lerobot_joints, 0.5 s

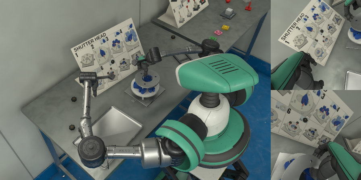R joints 82 45 -69 118 -132 104 -95, 506 -150 110, -3 1 -100, 91 -42 -3, 32, tips 14 22 124, 23 69 125, 5 69 125, -10 43 56, -22 42 51. L joints 101 50 -83 95 87 -62 7, 583 137 150, 1 2 -100, -77 64 0, 32, tips 15 -14 124, 15 -79 126, 7 -43 74, -10 -40 66, -21 -39 59. Torso joints 221. Base. Camera -148 669 1152, 43 -50 -75, -75 -66 0
{"right_j1.pos": 82.1, "right_j2.pos": 45.5, "right_j3.pos": -68.5, "right_j4.pos": 118.0, "right_j5.pos": -132.3, "right_j6.pos": 104.0, "right_j7.pos": -94.5, "right_grip.pos": 33, "right_thumb_x.pos": 14.3, "right_thumb_y.pos": 22.4, "right_thumb_z.pos": 124.1, "right_index_x.pos": 23.3, "right_index_y.pos": 69.1, "right_index_z.pos": 125.5, "right_middle_x.pos": 5.2, "right_middle_y.pos": 69.3, "right_middle_z.pos": 125.4, "right_ring_x.pos": -10.0, "right_ring_y.pos": 43.3, "right_ring_z.pos": 55.7, "right_little_x.pos": -22.1, "right_little_y.pos": 42.3, "right_little_z.pos": 50.7, "left_j1.pos": 100.7, "left_j2.pos": 49.8, "left_j3.pos": -83.2, "left_j4.pos": 95.4, "left_j5.pos": 87.2, "left_j6.pos": -61.7, "left_j7.pos": 6.5, "left_grip.pos": 34, "left_thumb_x.pos": 15.3, "left_thumb_y.pos": -13.9, "left_thumb_z.pos": 124.3, "left_index_x.pos": 15.1, "left_index_y.pos": -79.3, "left_index_z.pos": 125.8, "left_middle_x.pos": 6.6, "left_middle_y.pos": -43.1, "left_middle_z.pos": 73.9, "left_ring_x.pos": -10.2, "left_ring_y.pos": -40.3, "left_ring_z.pos": 65.8, "left_little_x.pos": -21.2, "left_little_y.pos": -39.5, "left_little_z.pos": 59.2, "t1.pos": 221.2, "forward.pos": 0.0, "left.pos": 0.0, "turn_left.pos": 0.0}

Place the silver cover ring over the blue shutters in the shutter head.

{"right_j1.pos": 82.0, "right_j2.pos": 43.9, "right_j3.pos": -69.4, "right_j4.pos": 116.0, "right_j5.pos": -133.3, "right_j6.pos": 103.6, "right_j7.pos": -94.2, "right_grip.pos": 18, "right_thumb_x.pos": 16.6, "right_thumb_y.pos": 53.3, "right_thumb_z.pos": 113.3, "right_index_x.pos": 21.5, "right_index_y.pos": 53.3, "right_index_z.pos": 121.2, "right_middle_x.pos": 5.2, "right_middle_y.pos": 54.3, "right_middle_z.pos": 120.0, "right_ring_x.pos": -10.1, "right_ring_y.pos": 43.6, "right_ring_z.pos": 55.6, "right_little_x.pos": -21.7, "right_little_y.pos": 42.3, "right_little_z.pos": 50.6, "left_j1.pos": 100.7, "left_j2.pos": 49.9, "left_j3.pos": -83.2, "left_j4.pos": 95.5, "left_j5.pos": 87.2, "left_j6.pos": -61.7, "left_j7.pos": 6.5, "left_grip.pos": 34, "left_thumb_x.pos": 15.3, "left_thumb_y.pos": -14.0, "left_thumb_z.pos": 124.3, "left_index_x.pos": 15.2, "left_index_y.pos": -79.4, "left_index_z.pos": 125.8, "left_middle_x.pos": 6.6, "left_middle_y.pos": -43.9, "left_middle_z.pos": 73.3, "left_ring_x.pos": -10.2, "left_ring_y.pos": -40.2, "left_ring_z.pos": 65.8, "left_little_x.pos": -20.9, "left_little_y.pos": -39.4, "left_little_z.pos": 59.2, "t1.pos": 221.3, "forward.pos": 0.0, "left.pos": -0.1, "turn_left.pos": 0.0}
